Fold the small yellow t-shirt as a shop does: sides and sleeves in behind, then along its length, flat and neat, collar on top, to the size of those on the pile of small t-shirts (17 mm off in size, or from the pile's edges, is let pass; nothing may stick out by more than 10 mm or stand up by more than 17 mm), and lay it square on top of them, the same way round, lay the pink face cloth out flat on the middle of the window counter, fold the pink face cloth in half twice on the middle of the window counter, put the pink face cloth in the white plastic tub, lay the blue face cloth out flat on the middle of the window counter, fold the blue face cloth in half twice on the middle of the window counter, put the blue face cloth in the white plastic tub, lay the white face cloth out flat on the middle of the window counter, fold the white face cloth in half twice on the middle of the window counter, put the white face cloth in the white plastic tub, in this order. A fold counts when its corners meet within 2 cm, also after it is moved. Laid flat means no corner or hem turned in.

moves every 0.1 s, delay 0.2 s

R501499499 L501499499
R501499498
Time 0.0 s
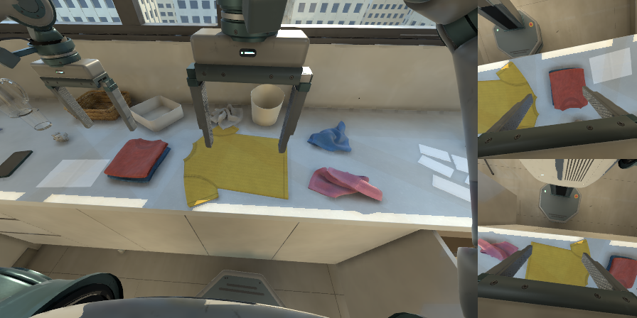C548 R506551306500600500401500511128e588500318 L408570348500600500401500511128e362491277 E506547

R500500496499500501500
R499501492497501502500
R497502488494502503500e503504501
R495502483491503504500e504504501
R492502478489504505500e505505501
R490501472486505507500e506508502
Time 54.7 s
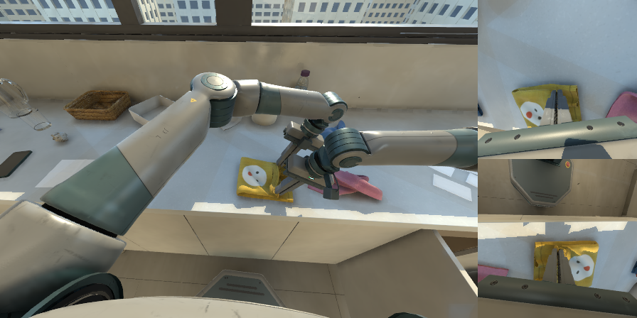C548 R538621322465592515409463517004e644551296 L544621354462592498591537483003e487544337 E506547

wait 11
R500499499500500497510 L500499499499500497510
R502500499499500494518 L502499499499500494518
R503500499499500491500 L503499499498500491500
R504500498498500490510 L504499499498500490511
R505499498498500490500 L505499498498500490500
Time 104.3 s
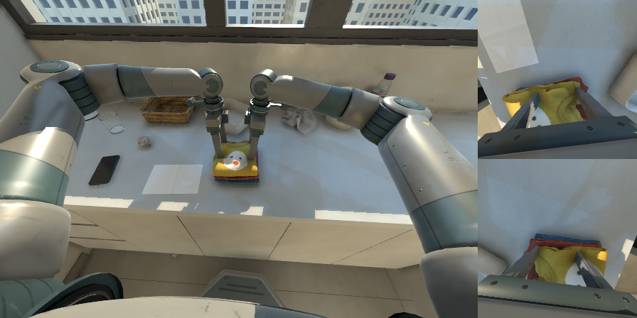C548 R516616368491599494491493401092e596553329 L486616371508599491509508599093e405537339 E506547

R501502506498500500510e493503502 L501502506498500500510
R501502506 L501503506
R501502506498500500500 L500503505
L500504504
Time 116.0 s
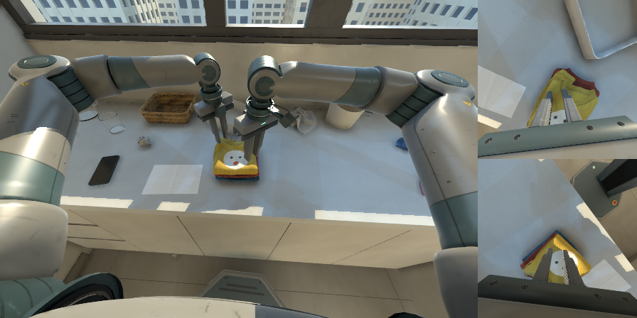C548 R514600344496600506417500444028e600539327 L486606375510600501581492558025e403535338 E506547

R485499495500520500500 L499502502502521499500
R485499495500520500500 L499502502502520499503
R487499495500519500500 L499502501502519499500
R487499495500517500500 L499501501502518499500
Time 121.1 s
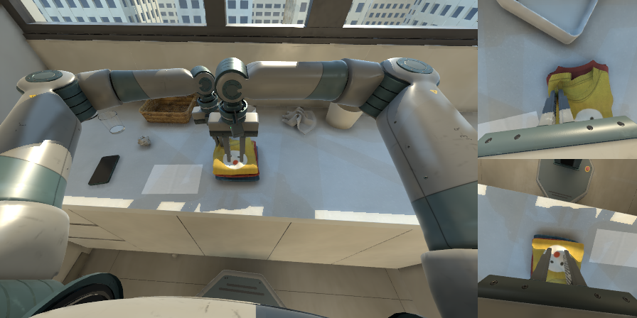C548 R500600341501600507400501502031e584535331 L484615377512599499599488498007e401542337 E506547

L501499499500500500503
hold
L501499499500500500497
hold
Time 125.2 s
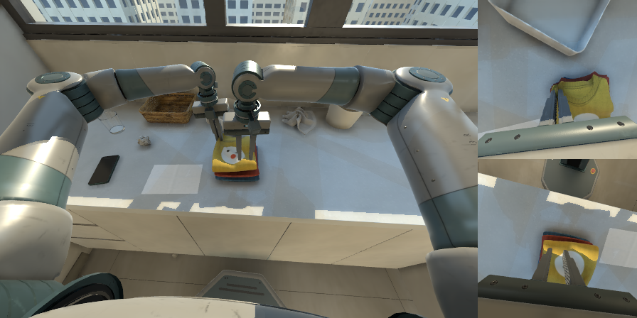C548 R510604346501600504400501498028e592538329 L483614385512599499599488498006e403543339 E506547

R501524499
R501523499
R501521499
R501513499
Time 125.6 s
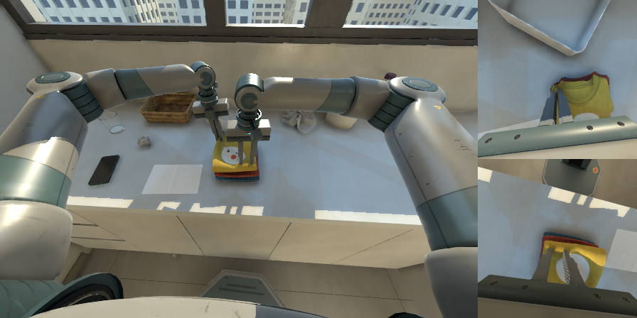C548 R511611347501600504400501497027e593543329 L483614385512599499599488498006e403543339 E506547

hold
hold
R501502499
hold
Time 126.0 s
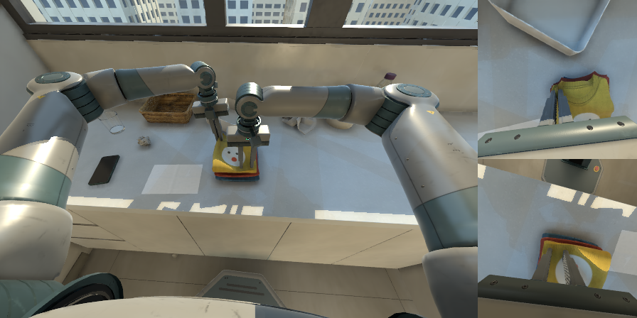C548 R511615347501600504400501497027e594546329 L483614385512599499599488498006e403543339 E506547

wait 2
R500493499
R500484499
R499476499
R498474498
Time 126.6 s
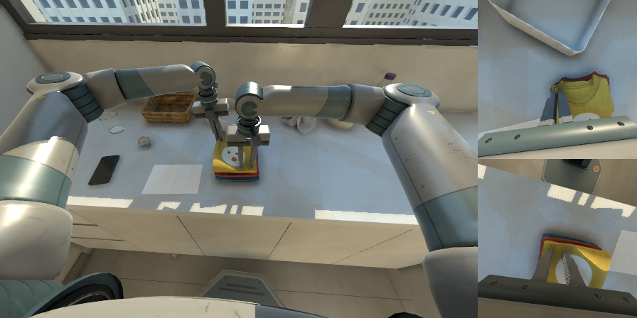C548 R511614347501600504400501497027e594546329 L483614385512599499599488498006e403543339 E506547

R495478497
R491486496
R479493496e479495505
R468497496e469496507
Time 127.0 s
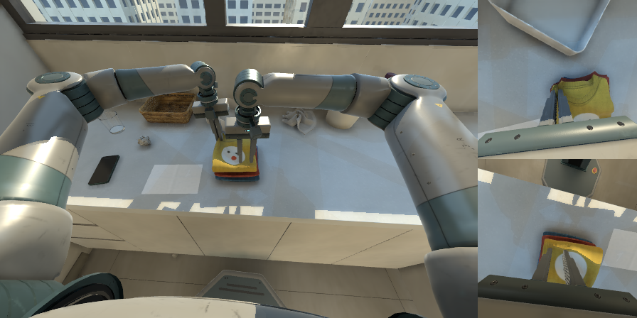C548 R510607347501600504400501497028e593542329 L483614385512599499599488498006e403543339 E506547

R459498496e461497508
R458499496e460498507
R466501497
R478504498
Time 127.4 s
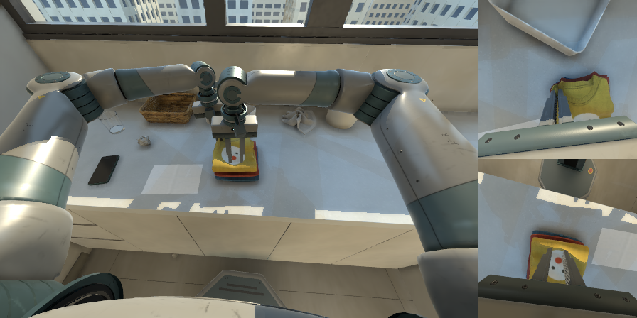C548 R499606346501600504400501497028e584540331 L483614385512599499599488498006e403543339 E506547

R489511498
R495519498
R498524499
R499524500
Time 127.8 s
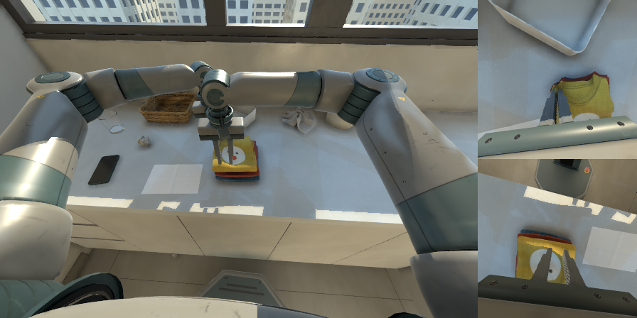C548 R491608345501600504400501497028e575540333 L483614385513599499599487498006e403543339 E506547

R500517499
hold
hold
hold
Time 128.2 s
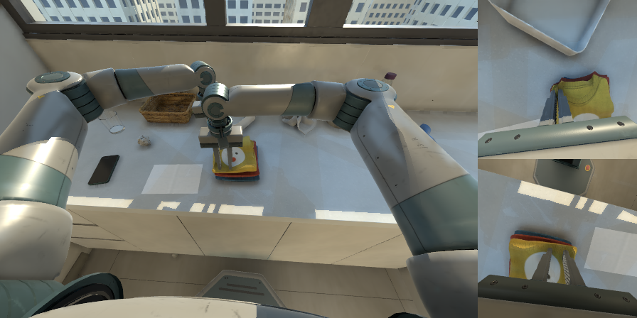C548 R490615345501600504400501497027e574545333 L483614385512599499599488498006e403543339 E506547

hold
R501492499
R501483499
R503474499
R506469498
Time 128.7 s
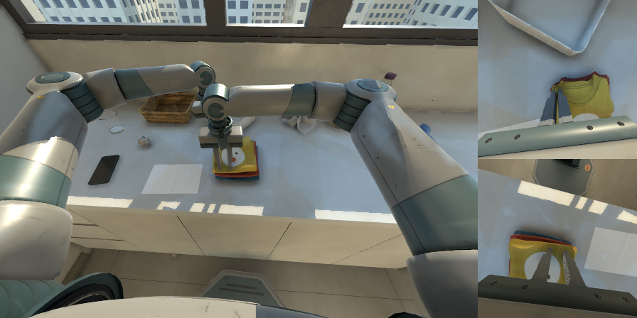C548 R490615345501600504400501497027e574545333 L483614385512599499599487498006e403543339 E506547

R513469496
R520472493
R526478492
R526483491
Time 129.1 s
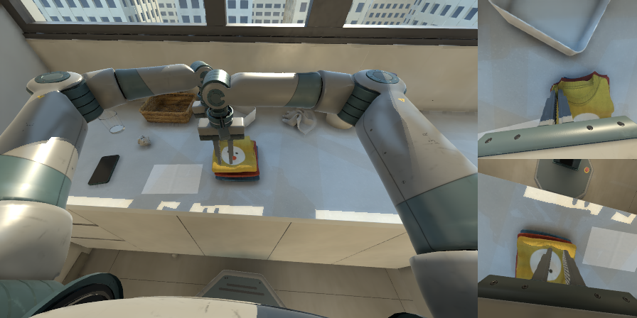C548 R492606345501600504400501497028e576540332 L483614385513599499599487498006e403543339 E506547

R519490494
R511495496
hold
hold
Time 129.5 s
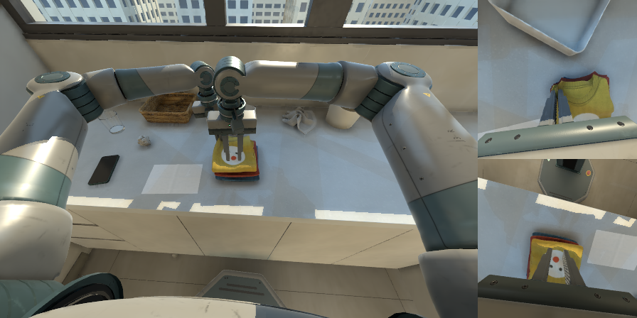C548 R500600343500600504400501497028e583536331 L483614385512599499599488498006e403543339 E506547

hold
hold
L502501499e503498501
L503502499
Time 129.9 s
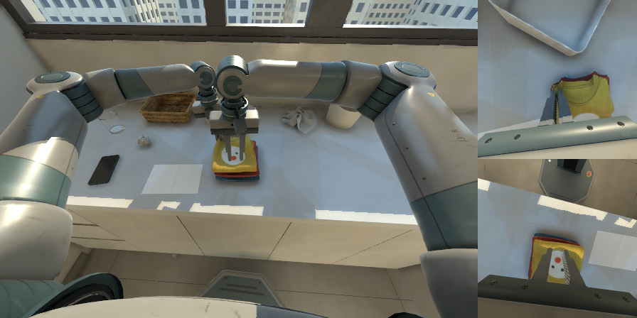C548 R501600342501600504400501497028e584536331 L483614385512599499599487498006e403543339 E506547

L504503499
L503502499500500501510
L502501499500500501508
hold
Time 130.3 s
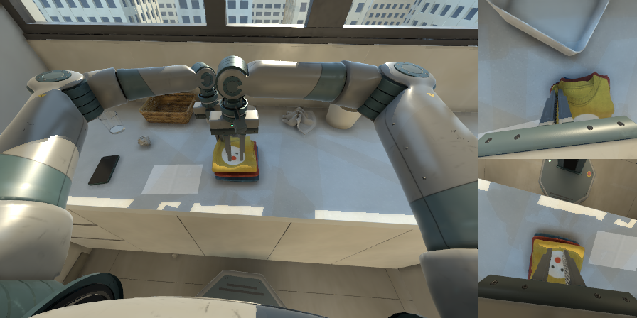C548 R501600342501600504400501497028e584537331 L483615385512599499599488498006e404542339 E506547

hold
L500500499501500500508
hold
hold
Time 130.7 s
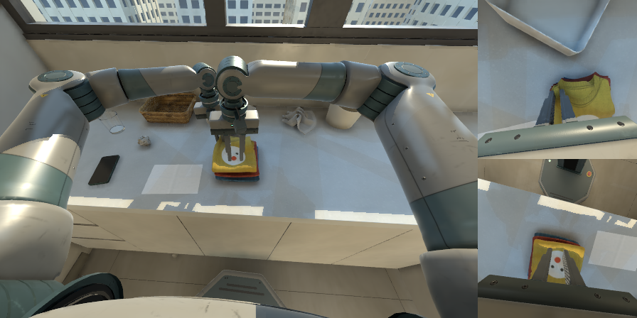C548 R501600342501600504400501497028e584537331 L484615385512599498599488498014e405542339 E506547

hold
L501499499500500500508
hold
L501498499
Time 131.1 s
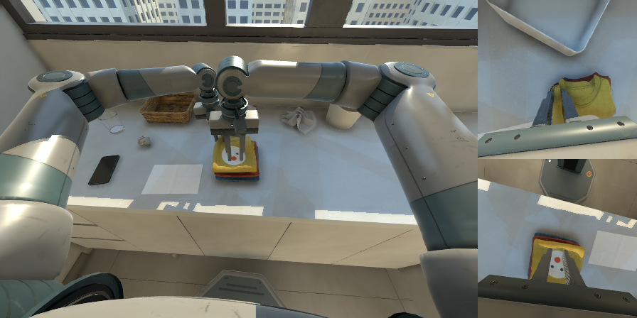C548 R501600342501600504400501497028e584537331 L483616385512599499599488498030e404543339 E506547

L500495499
L500491499
L500485499
L501479499500500500490
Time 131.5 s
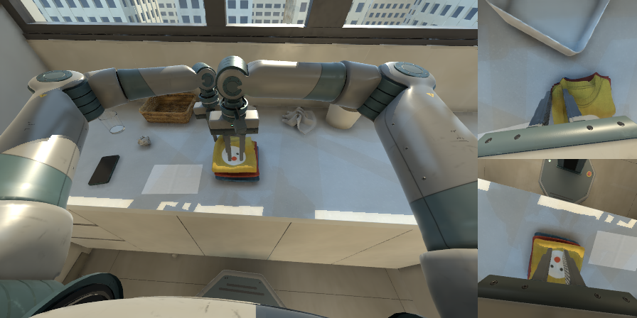C548 R501600342501600504400501497028e584537331 L483615385512599499599488498030e404542339 E506547

L501475499
L500473498500500500484
L498471498
L497470498
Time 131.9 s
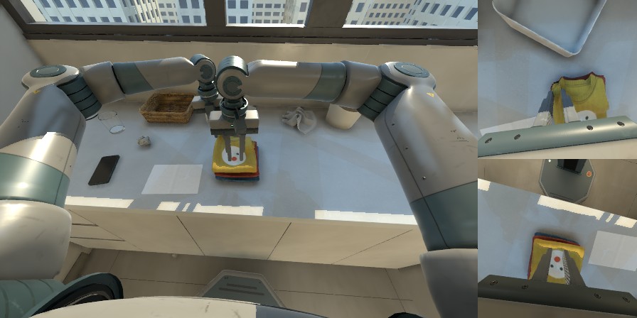C548 R501600342501600504400501497028e584537331 L483608385512599499599488498012e404540339 E506547

L498478498
hold
hold
hold
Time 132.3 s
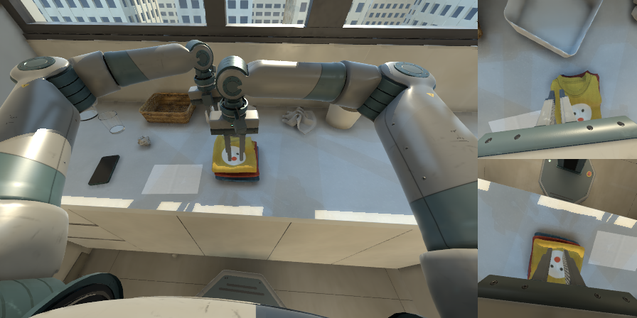C548 R501600342501600504400501497028e584537331 L482600385512599499599488498012e403536338 E506547

hold
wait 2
L503503499500500501500
L504509499500500502500e509502504
L506515499500500503500e513504506
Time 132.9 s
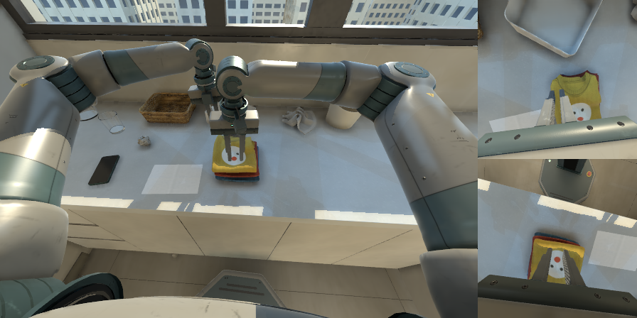C548 R501600342501600504400501497028e584537331 L482600385512599499599488498012e403535338 E506547

L507519500500500504500e514506506
L507521500501500504500e514507506
L506523499501500504500
L504523499
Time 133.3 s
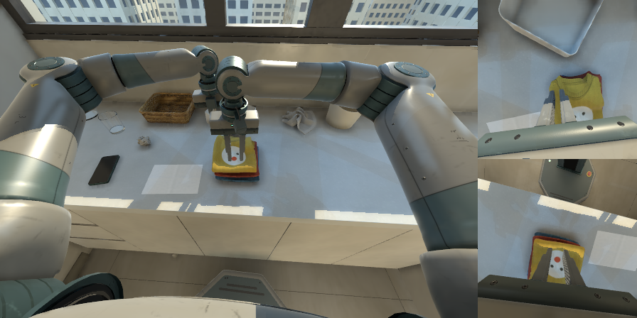C548 R501600342501600504400501497028e584536331 L484605385509600499600491498012e406536339 E506547

L502522499
L500520499
L500517499
L500510499
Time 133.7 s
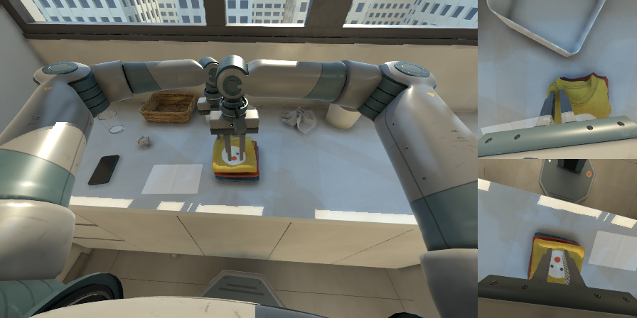C548 R501600342501600504400501497028e584536331 L485613385506600499600494498012e409539340 E506547

hold
L500504498500500501500
hold
hold
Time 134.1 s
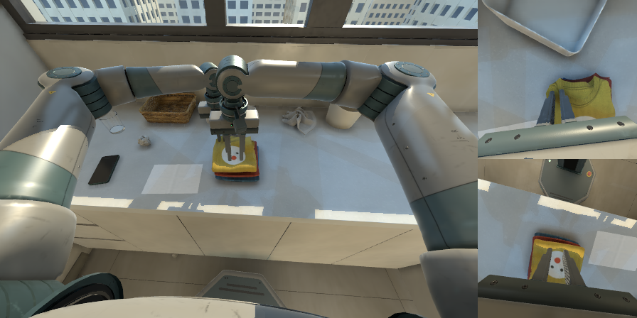C548 R501600343501600504400501497028e584536331 L485615385506600500600494498012e409541341 E506547

hold
L500502499
L500491499
L499479499
L498470499500499500500
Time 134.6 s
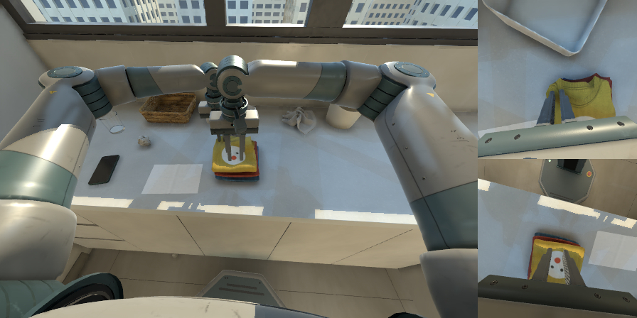C548 R501600343501600504400501497028e584536331 L485615385505600499600495498012e409541341 E506547

L497468498500497500500
L495474498499493499500e498487498
R501499499 L493482498499488499500
R502499501 L489488498498484498500
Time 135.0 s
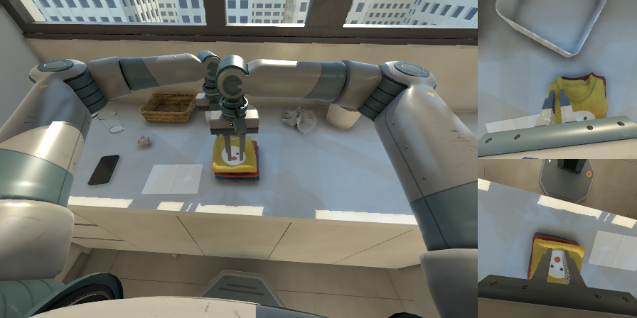C548 R501599342501600504400501497028e584536331 L484607385505600499600495500012e409537340 E506547

R503500503 L485490497498482498500
R505500505 L480490496497480498500
R506500507 L476490495497479498500
R508500509 L473491494497478498500
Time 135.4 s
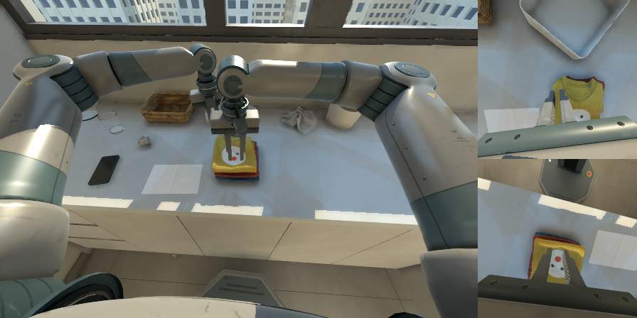C548 R501600343501600504400501497028e584537331 L480603385508600498598493518012e405535338 E506547

R510501511 L471492493497478498500e474498487
R511501513 L470493492497478498500e472498485
R511501515 L469494491497477498500e472498484
R511501517 L470494490497476498500e473499484
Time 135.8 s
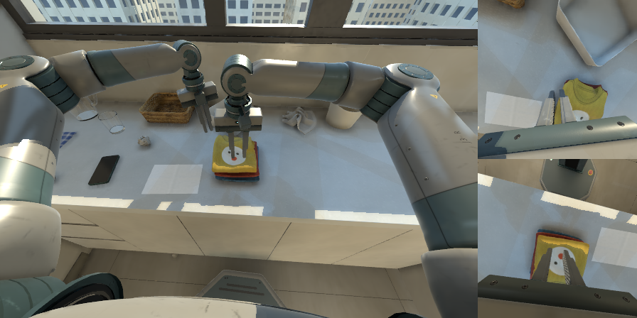C548 R504600347501600504400501497028e586537330 L471600383511599497590491543012e396534334 E506547

R512502517 L472495490497476498500
R511502517 L477496489497476498500
R510502517 L482497488497477498500
R508502516 L488498488496477497500
